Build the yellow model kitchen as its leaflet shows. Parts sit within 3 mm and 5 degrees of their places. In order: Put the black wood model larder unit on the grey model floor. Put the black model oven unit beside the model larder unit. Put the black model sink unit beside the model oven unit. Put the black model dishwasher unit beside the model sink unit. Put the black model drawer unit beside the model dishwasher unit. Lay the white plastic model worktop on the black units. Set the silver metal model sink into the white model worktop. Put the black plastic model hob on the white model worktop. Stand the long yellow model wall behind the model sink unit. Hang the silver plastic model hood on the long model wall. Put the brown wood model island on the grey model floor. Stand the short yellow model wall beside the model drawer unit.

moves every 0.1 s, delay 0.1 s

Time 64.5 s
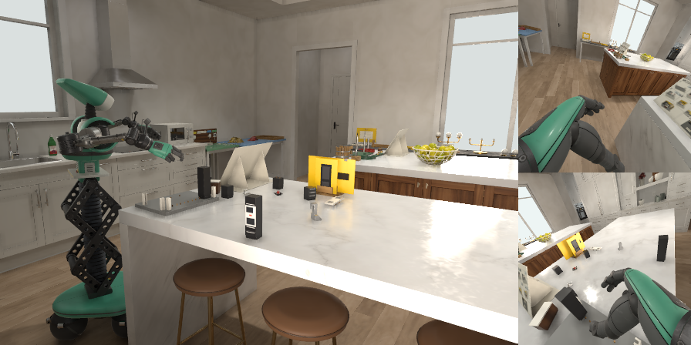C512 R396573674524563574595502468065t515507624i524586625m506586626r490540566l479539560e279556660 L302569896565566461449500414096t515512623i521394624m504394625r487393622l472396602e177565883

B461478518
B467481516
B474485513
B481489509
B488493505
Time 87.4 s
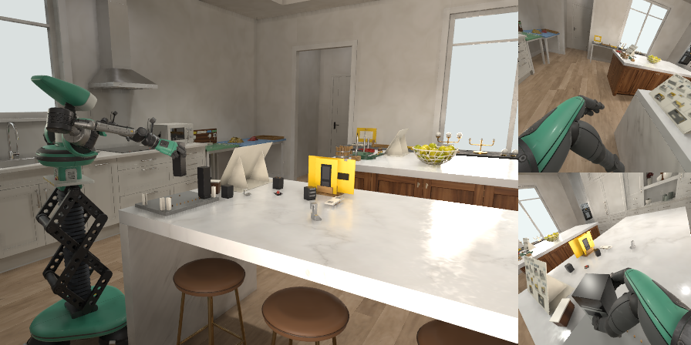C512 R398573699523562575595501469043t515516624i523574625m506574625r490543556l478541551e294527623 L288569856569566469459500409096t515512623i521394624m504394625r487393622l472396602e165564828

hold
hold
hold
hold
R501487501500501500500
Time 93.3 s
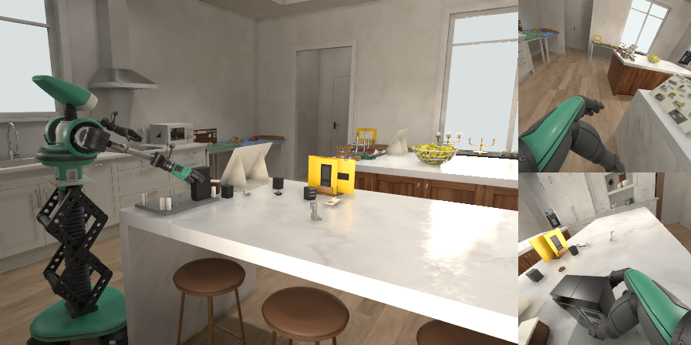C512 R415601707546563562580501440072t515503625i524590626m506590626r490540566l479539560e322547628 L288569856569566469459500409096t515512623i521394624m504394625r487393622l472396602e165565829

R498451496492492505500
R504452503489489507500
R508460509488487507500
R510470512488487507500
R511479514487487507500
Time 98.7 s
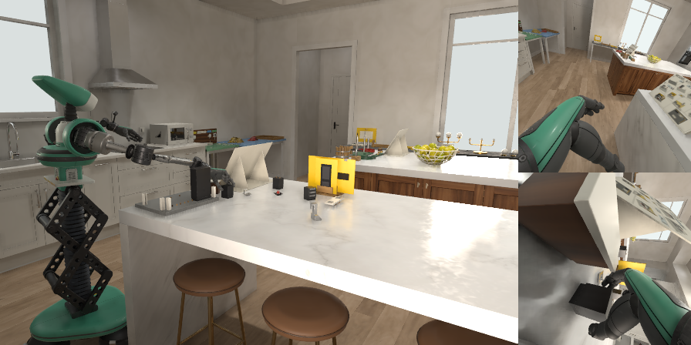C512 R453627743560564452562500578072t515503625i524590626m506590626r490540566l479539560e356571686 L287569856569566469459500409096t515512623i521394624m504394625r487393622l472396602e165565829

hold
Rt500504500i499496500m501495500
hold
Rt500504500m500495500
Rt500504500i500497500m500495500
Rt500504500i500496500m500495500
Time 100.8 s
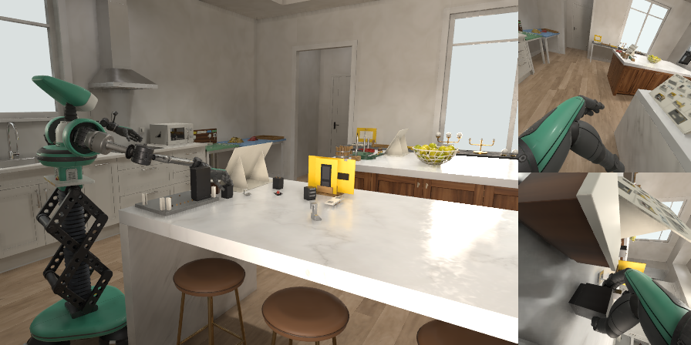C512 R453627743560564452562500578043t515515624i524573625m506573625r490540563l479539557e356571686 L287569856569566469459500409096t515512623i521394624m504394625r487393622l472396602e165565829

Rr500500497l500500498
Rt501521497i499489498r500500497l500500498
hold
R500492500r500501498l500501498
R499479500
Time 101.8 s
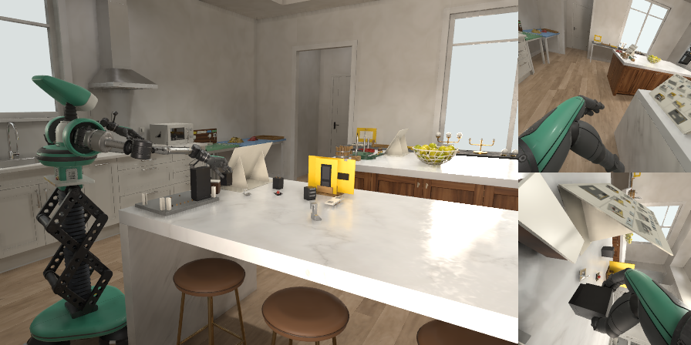C512 R451600743563564456558500582043t515514624i524572625m506572625r490541556l478541552e357562678 L287569856569566469459500409096t515512623i521394624m504394625r487393622l472396602e165564829

R494443498500496501500
R491444498500495500500
R487445496500493500500
R477453492500490500500
R464464487500486500500
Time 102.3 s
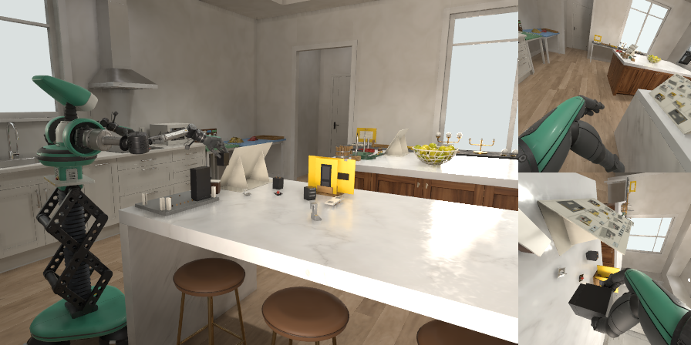C512 R446575742567564463548500587043t515514624i524572625m506572625r490543556l478542551e356554669 L287569856569566469459500409096t515512623i521394624m504394625r487393622l472396602e165564829

R453478484500483500500
R447490482500482500500
R445498482500481501500
R445501481500481501500
R446501482500481501500
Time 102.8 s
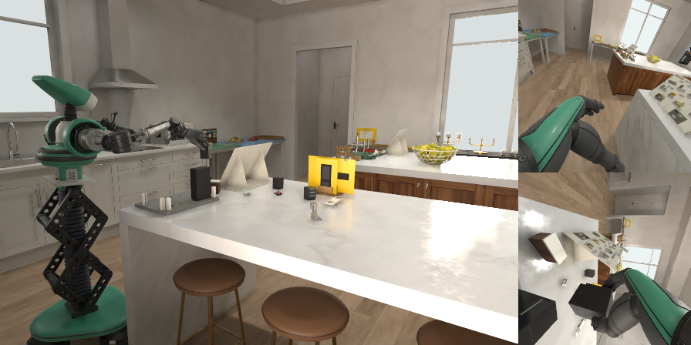C512 R420569733576564485519500598043t515514624i524572626m506572625r490543556l478542551e341550644 L287569856569566469459500409096t515512623i521394624m504394625r487393622l472396602e165564829

R445500482500481501500
R445501482501480501500e453495463
R446502481501480501500
R450509483501481501500
R455523484500483501500
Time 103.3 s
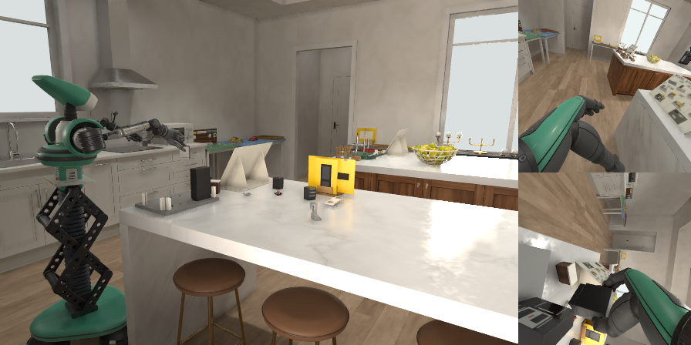C512 R390572724576563514481500598043t515514624i524572626m506572625r490543556l478542551e318547625 L287569856569566469459500409096t515512623i521394624m504394625r487393622l472396602e165564829

R465538488500485501500
R477549491500488501500
R487552495499492501500e488506495
R493549496499494501500
R495540497500495500500
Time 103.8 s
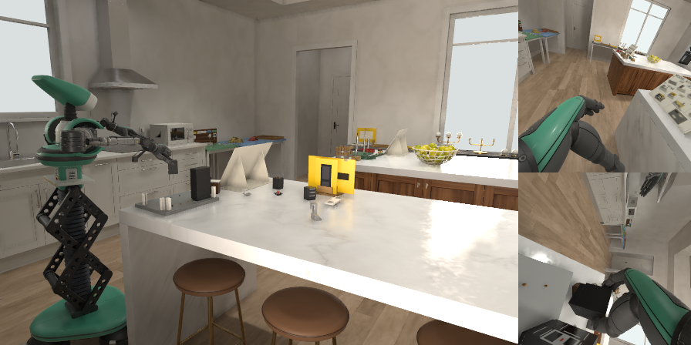C512 R381595721572564527465500594043t515514624i524572626m506572625r490543556l478542551e306549621 L287569856569566469459500409096t515512623i521394624m504394625r487393622l472396602e165564828

R496533498500496500500
R496521499
hold
R499502500
hold
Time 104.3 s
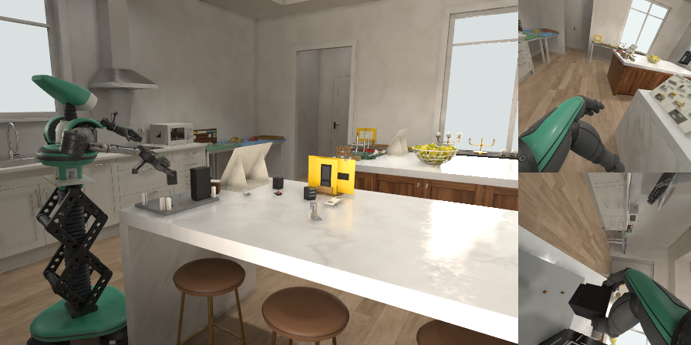C512 R380602721571564529462500593043t515514624i524572625m506572625r490543556l478542551e306550621 L287569856569566469459500409096t515512623i521394624m504394625r487393622l472396602e165564828

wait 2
B501500500
B505501500
B513504500
R501500501 B522507500
B531510500
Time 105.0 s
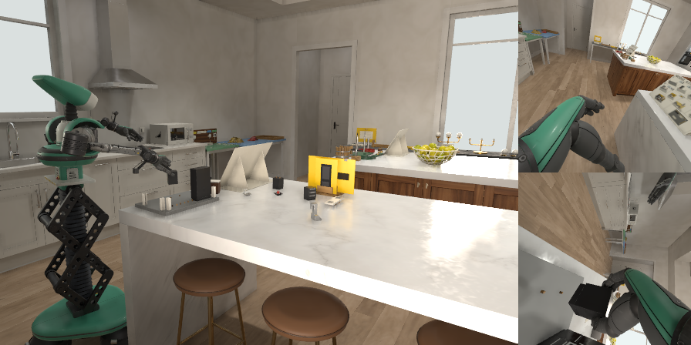C512 R382602726571564529462500593043t515514624i524572625m506572625r490543556l478542551e309550625 L290568860569566469459500409096t515512623i521394624m504394625r487393622l472396602e167564832

B538512500
B542513500
B544513500
B543513500
B541513500
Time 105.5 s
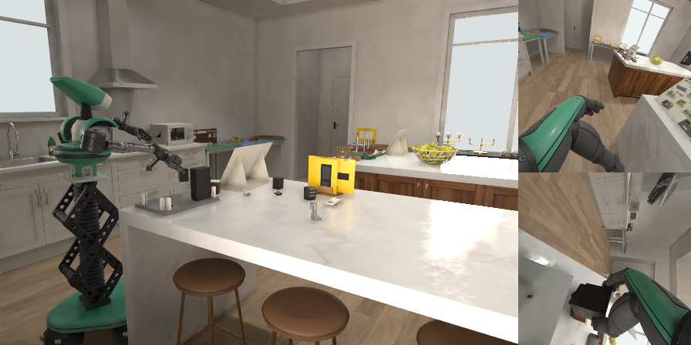C512 R394602744571564529462500593043t515514624i524572625m506572625r490543556l478542551e320550644 L301569879569566469459500409096t515512623i521394624m504394625r487393622l472396602e178564851

B537512500
B531510500
B522507500
B512504500
hold
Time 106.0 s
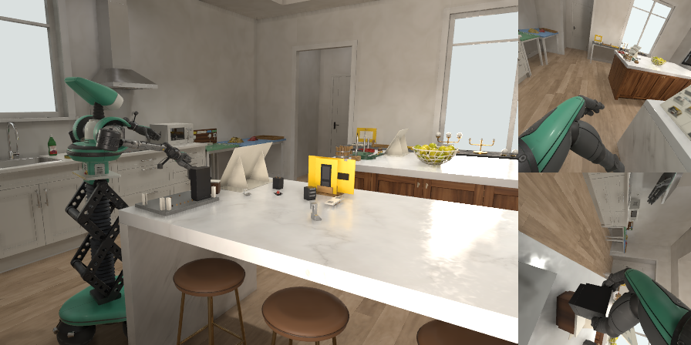C512 R402602758571564529462500593043t515514624i524572626m506572625r490543556l478542551e328550657 L309570893569566468459499409096t515512623i521394624m504394625r487393622l472396602e186564864

hold
hold
hold
hold
R501486502
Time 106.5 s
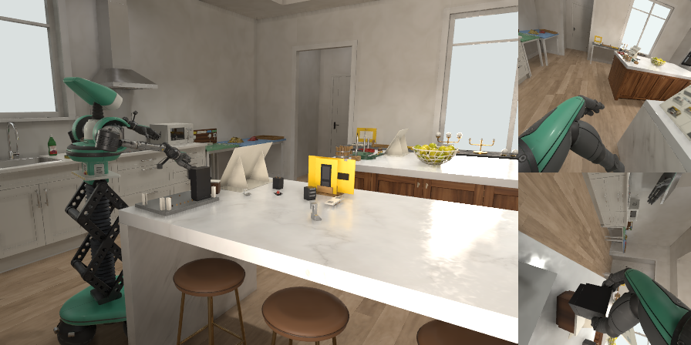C512 R401602756571564529462500593043t515514624i524572625m506572625r490543556l478542551e328550656 L308569891569566469459500409096t515512623i521394624m504394625r487393622l472396602e186564864

R500470498
R497458489500498500500
R494458478500495500500
R490469463500489500500
R487484451500485500500
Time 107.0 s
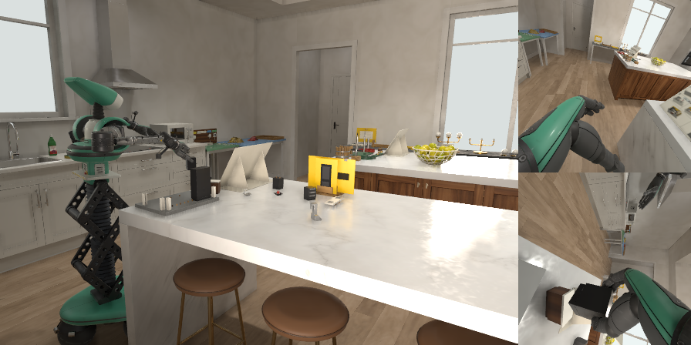C512 R399585749569564534456501590043t515514624i524572625m506572625r490543556l478542551e318554654 L308569891569566469459500409096t515512623i521394624m504394625r487393622l472396602e186564864

R486494445501482500500
R486499444501481501500
R486505444500481501500
R487511446499482501500
R489526456499485500500
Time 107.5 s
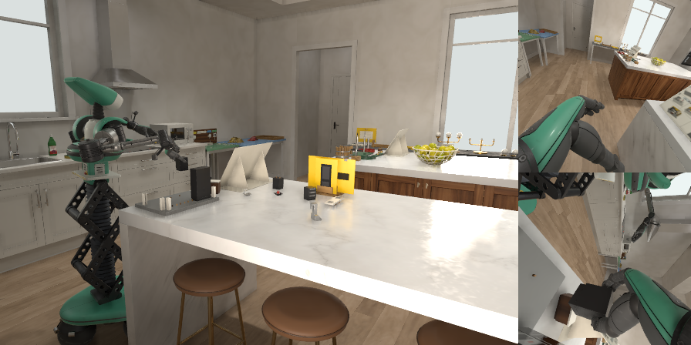C512 R391585722555564554430500571043t515514624i524572625m506572625r490543556l478542551e307563654 L309569891569566469459500409096t515512623i521394624m504394625r487393622l472396602e186564864

R492541467499488500500
R495552480499491501500
R500555487499494501500
R511550487
R523540482499498500500
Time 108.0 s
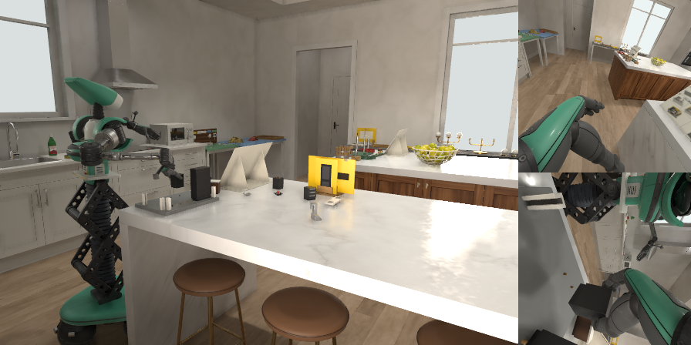C512 R392611710546564562420499560043t515514625i524572626m506572625r490543556l478542551e309567655 L308569891569566469459500409096t515512623i521394624m504394625r487393622l472396602e186564864

R532525479
R535513479e535506506
R531505482e529511508
R523503486
R513500492
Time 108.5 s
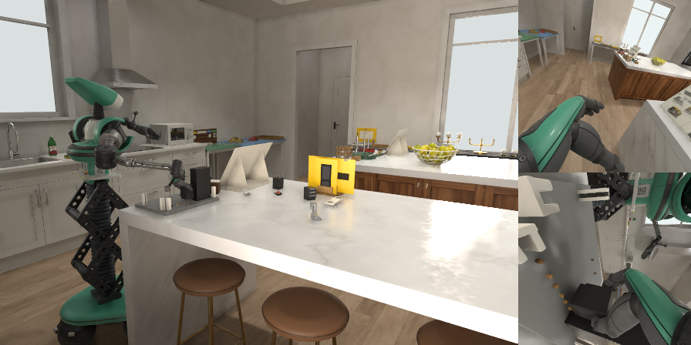C512 R406617701545564562420499559043t515514625i524572625m506572625r490543556l478542551e325571659 L309569891569566469459500409096t515512623i521394624m504394625r487393622l472396602e186564864

hold
R500499500
hold
hold
hold
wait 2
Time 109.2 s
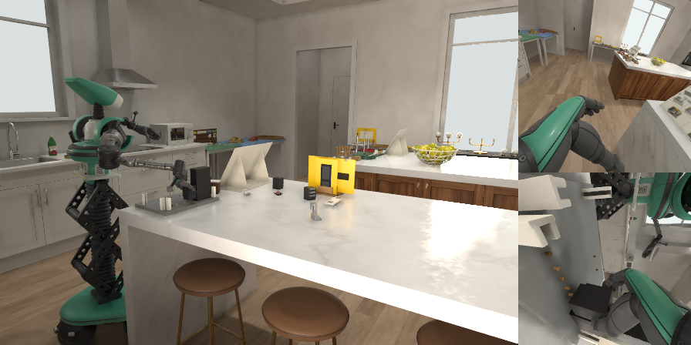C512 R407617701546564562420500560043t515514625i524572625m506572625r490543556l478542551e326570659 L309569891569566469459500409096t515512623i521394624m504394625r487393622l472396602e186564864

R501501500500499500500
R503502500
R503502500501499500500
R502503500
R500505500
R500506500
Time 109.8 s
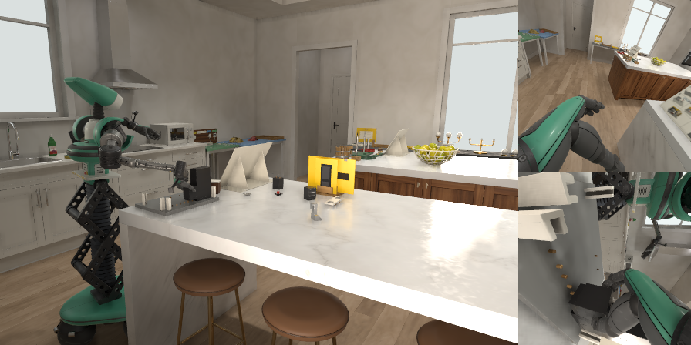C512 R408618701545564563419499559043t515514625i524572625m506572625r490543556l478542551e328571659 L309569891569566469459500409096t515512623i521394624m504394625r487393622l472396602e186564864

R499508500
R500508500
R500505500
R500502500
hold
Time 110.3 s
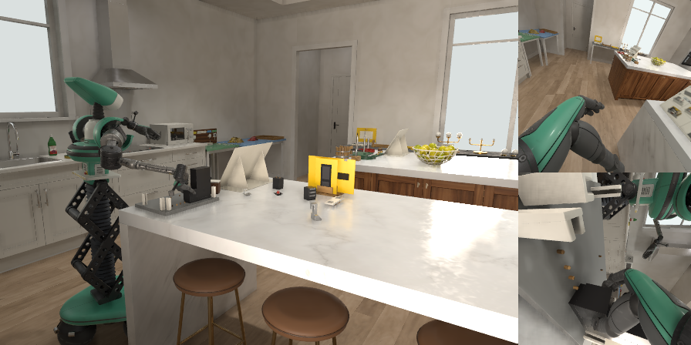C512 R408621701545564563419499559043t515514624i524572625m506572625r490543556l478542551e328571660 L309569891569566469459500409096t515512623i521394624m504394625r487393622l472396602e186564864

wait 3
Rt503522496i498489498
hold
hold
Rt502511499i500495499m500495499 L496504505500501501500
R500500499t500499500i501500500m500499500 L491508511501501502500
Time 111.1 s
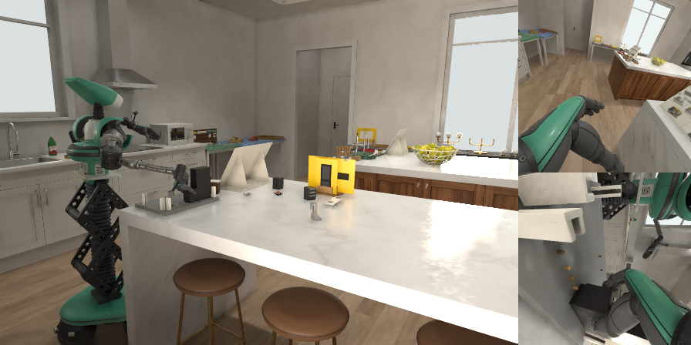C512 R408621701545564563419499559043t515514624i523572626m506572625r490543556l478542551e328571660 L308570892568566469459500409096t515512623i521394624m504394625r487393622l472396602e186565864

Ri500501500m500501500 L486512516501502503500
R500500500t500499500i500502500m500502500 L484514518502502503500
Rt500499500i500502500m500502500 L483516520502503503500
R499498499t500498500i500503500m500503500 L481517521502503504500
R495488493t500493500i500510500m500510500r500499504l501498502 L480517522502503504500
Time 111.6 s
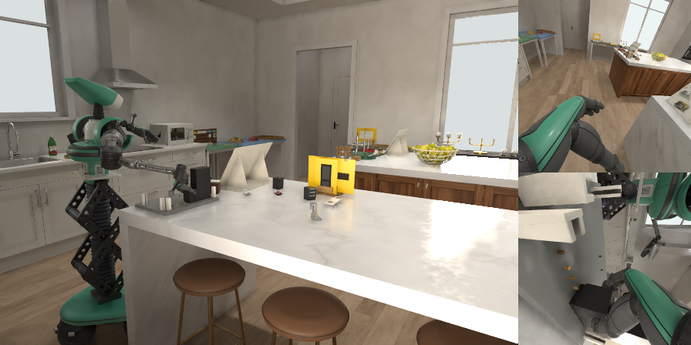C512 R408621700545564563419499559049t515511625i523575626m506575625r490543556l478542551e328571660 L300577901563570468455500411096t515512623i521394624m504394625r487393622l472396602e184571860

R490475488i500511500m500511500l501498503 L480518523502503504500
R489460489498502501500t500497500r500498507l501498506 L480518523502503504500
R490450495497505503500 L479518523502503504500e498500498
R494444502496508504500r500501503l500499503 L479518523502503504500
R497442507495509505500r500500502l500500502 L480519523502503504500
